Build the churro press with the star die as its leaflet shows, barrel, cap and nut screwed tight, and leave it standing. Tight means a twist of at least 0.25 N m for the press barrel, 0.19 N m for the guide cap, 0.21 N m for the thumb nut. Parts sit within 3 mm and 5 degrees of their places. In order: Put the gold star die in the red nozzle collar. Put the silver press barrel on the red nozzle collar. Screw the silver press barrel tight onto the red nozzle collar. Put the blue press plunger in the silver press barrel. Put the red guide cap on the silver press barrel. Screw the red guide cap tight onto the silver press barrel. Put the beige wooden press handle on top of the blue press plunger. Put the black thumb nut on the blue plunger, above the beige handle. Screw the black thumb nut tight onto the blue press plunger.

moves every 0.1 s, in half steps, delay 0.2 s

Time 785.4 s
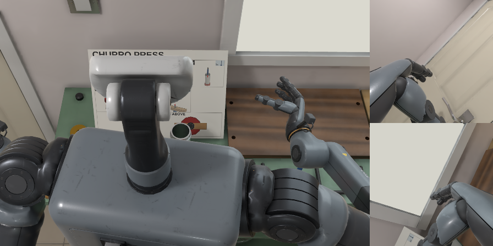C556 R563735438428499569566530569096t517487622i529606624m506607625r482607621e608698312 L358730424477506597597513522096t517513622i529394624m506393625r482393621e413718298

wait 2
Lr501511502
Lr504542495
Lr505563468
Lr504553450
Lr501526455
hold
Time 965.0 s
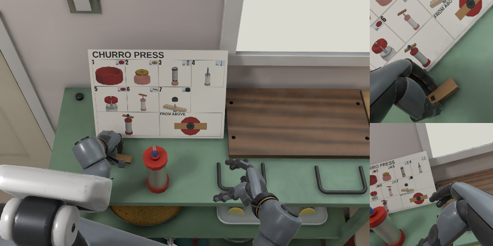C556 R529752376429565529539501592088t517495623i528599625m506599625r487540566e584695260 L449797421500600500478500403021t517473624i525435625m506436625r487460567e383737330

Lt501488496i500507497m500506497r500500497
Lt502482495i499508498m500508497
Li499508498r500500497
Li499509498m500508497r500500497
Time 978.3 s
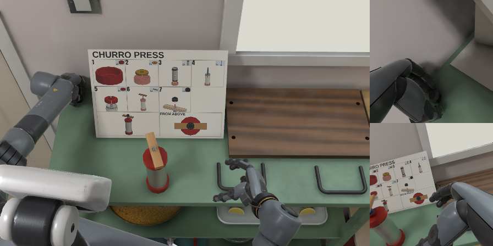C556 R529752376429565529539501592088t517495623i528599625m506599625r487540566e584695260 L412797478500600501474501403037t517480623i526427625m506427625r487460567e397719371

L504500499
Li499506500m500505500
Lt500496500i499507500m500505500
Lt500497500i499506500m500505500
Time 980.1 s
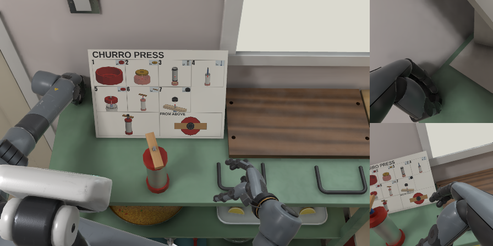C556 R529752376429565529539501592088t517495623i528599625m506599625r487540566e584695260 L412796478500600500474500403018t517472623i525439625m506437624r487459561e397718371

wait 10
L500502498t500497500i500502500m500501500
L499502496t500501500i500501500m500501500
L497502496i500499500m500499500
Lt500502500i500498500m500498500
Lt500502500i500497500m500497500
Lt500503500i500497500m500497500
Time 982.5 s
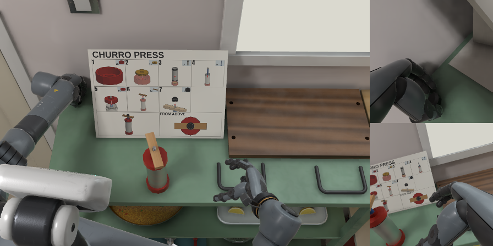C556 R529752376429565529539501592088t517495623i528599625m506599625r487540566e584695260 L412797477500600500474500403033t516478624i526429625m506429624r487460566e397719371

L500506500
L500500500
Lt501499500
hold
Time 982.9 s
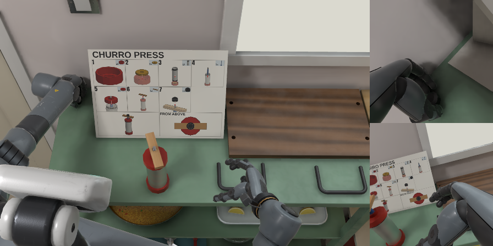C556 R529752376429565529539501592088t517495623i528599625m506599625r487540566e584695260 L412798477500600500474500403033t516478624i526429625m506429624r487460566e398719371

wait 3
Lt500499500i500502500
L498500498t500495500i499506500m500505500
L497498496
Lt500495500i499506500m500505500
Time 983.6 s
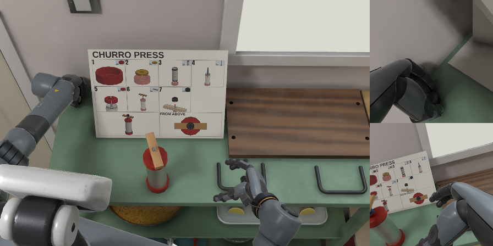C556 R529752376429565529539501592088t517495623i528599625m506599625r487540566e584695260 L412798477500600500474500403032t517477624i526430625m506429624r487460566e397719371

Lt500496500i499506500m500505500
L500500500t500501500i500504500m500501500
Lt500495499i500503499m500502499
Lt501488497i500504498m500503498r500500497
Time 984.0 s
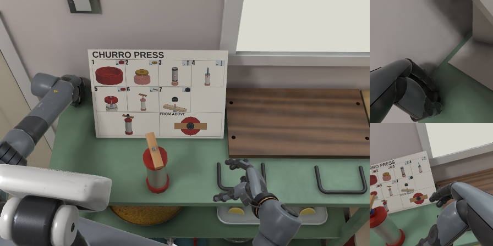C556 R529752376429565529539501592088t517495623i528599625m506599625r487540566e584695260 L412798477500600500474500403022t517474624i525436625m506434625r487460566e397719370

Lt501486496i500505498m500504498
Lt501490497i500504498r500500497
Lt501490498i499506499m500505499r500500497
Li499507498m500506498r500500497
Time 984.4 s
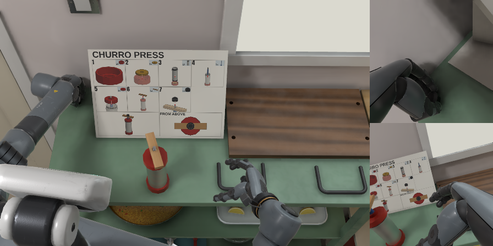C556 R529752376429565529539501592088t517495623i528599625m506599625r487540566e584695260 L412798477500600500474500403020t517471623i525436625m506434624r487460564e397719370

Lt501490498
L500498498t501489497r500500497
L501490492t501488497
L499482482r500499497
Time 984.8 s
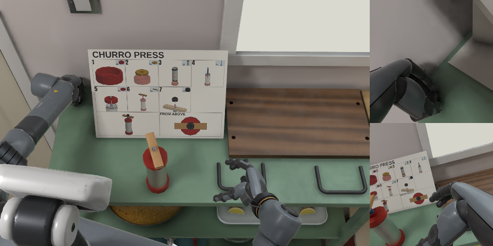C556 R529752376429565529539501592088t517495623i528599625m506599625r487540566e584695260 L412798477500600500474500403020t517472624i525437625m506435624r487460561e397719370

L497476472
L498470462t501487496i499507498m500506498
L502464449t501485496m500507498r500499499
L504456439498502500500
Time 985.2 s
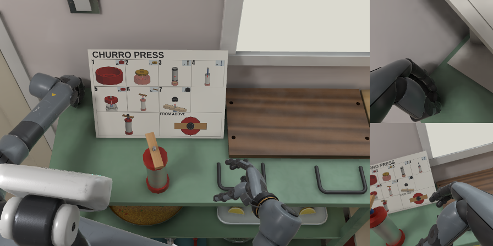C556 R529752376429565529539501592088t517495623i528599625m506599625r487540566e584695260 L412794472500600500474500403020t517472624i525437625m506435624r487459558e388723362

L509448430498512500500i499508498r500499499
L514438425500524500500
L519430418500530498500
L524424413498534498500
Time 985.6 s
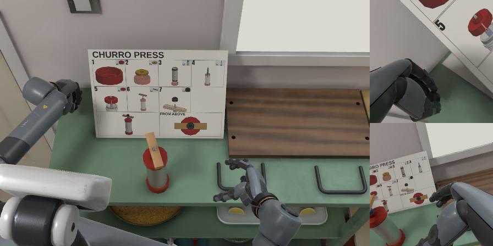C556 R529752376429565529539501592088t517495623i528599625m506599625r487540566e584695260 L413783458500600500469500405019t517471623i525437625m506435624r487458557e375724349

L536424413498536500500
L550426419498540500500
L563428425496546499500
L572430432496550499500
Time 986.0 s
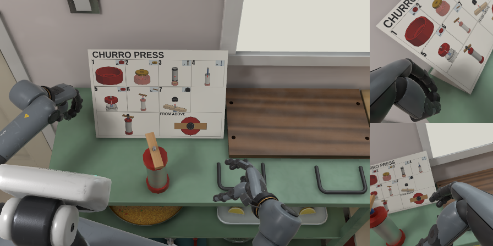C556 R528752376429565529539501592088t517495623i528599625m506599625r487540566e584695260 L420767439500600501446501416019t517472623i525437625m506435625r486458556e362718340

L579432436498550498500
L583434440498550498500
L589438439498552498500
L592444440498552500500
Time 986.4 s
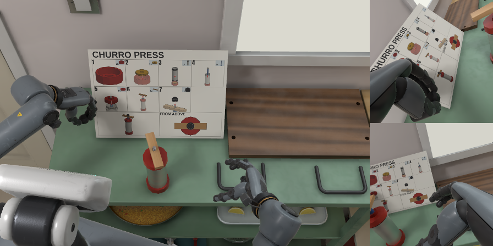C556 R529752376429565529539501592088t517495623i528599625m506599625r487540566e584695260 L435752424500600500420500441019t517471623i525437625m506435625r486458556e359712343

L596452442498556500500
L598462445498562498500
L599470447498566498500
L597476452498566498500
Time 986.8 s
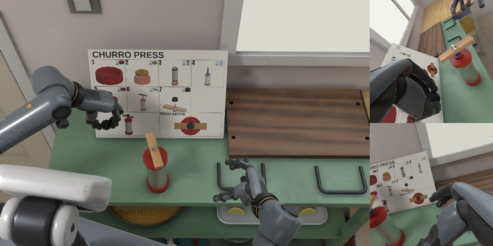C556 R529752376430565529539501592088t517495623i528599625m506599625r487540566e584695260 L455741411499600500403499477019t517471623i525437625m506435625r486458556e365710355

L586482458500564498500
L573490466500558498500
L554496473498538498500
L539504479498518498500
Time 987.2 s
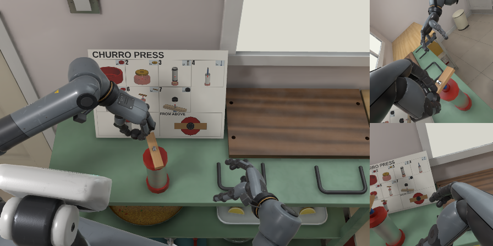C556 R529752376430565529539501592088t517495623i528599625m506599625r487540566e584695260 L474736401499600501403499526019t517471623i525437625m506435625r486458556e379710369

L522518488
L511528494t503486496
L504520497
hold
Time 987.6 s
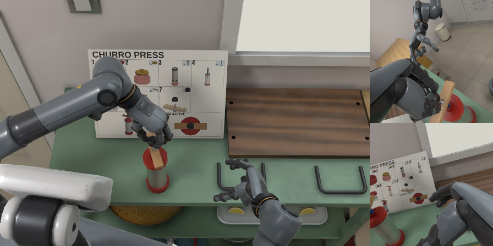C556 R529752376429565529539501592088t517495623i528599625m506599625r487540566e584695260 L482739397500600499408500538019t517471623i525437625m506435625r486458556e384712371

L500500500502500500500
hold
hold
hold
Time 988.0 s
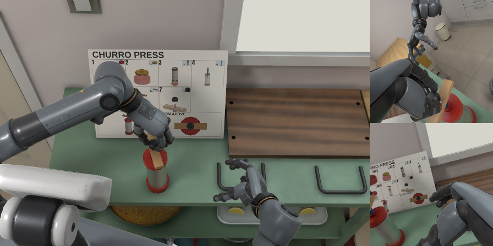C556 R529752376429565529539501592088t517495623i528599625m506599625r487540566e584695260 L482741397500600500408500538019t518471623i525437625m506435624r486458556e384712371

L500504500
L500510500t500486496
L500510500
L500510500
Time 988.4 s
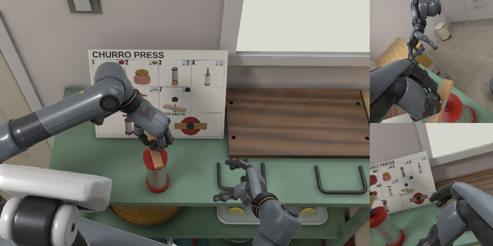C556 R529752376429565529539501592088t517495623i528599625m506599625r487540566e584695260 L482742397500600500408500538019t518471623i525437625m506435624r486458556e384712370

L500510500
L498510500
L498510500
L500510500
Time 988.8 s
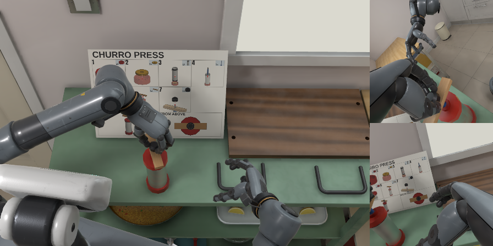C556 R529752376429565529539501592088t517495623i528599625m506599625r487540566e584695260 L482744397500600500408500538019t517471623i525437625m506435625r486458556e384713370

L500500500
hold
hold
hold
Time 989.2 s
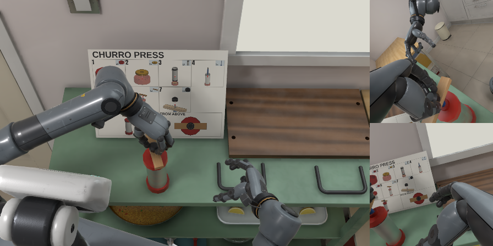C556 R529752376429565529539501592088t517495623i528599625m506599625r487540566e584695260 L482744397500600500408500538019t517472623i525437625m506435624r486458556e384713370

hold
hold
L500502500500510500500
L500504500500522500500
L500502500500540502500
